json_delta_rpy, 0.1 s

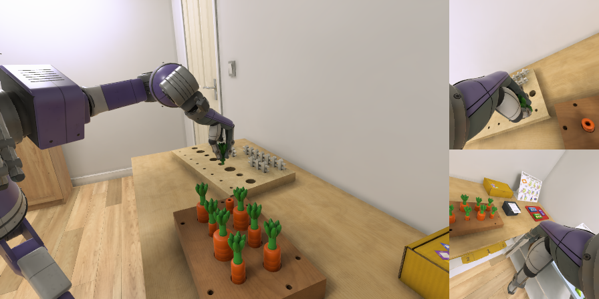R 355 16 282, 0 0 -100, 100 0 0, 96, tips 15 -12 123, 21 106 124, 4 106 125, -13 107 122. L 419 460 162, -1 2 -100, -25 -97 -2, 4, tips 15 -34 124, 24 -53 125, 6 -53 125, -10 -42 56. Base. Camera 781 -59 391, -53 78 -32, 84 55 -5

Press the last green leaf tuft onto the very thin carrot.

{"left": {"position": {"x": 15.0, "y": -17.8, "z": 3.1}, "grip": 0.00}}
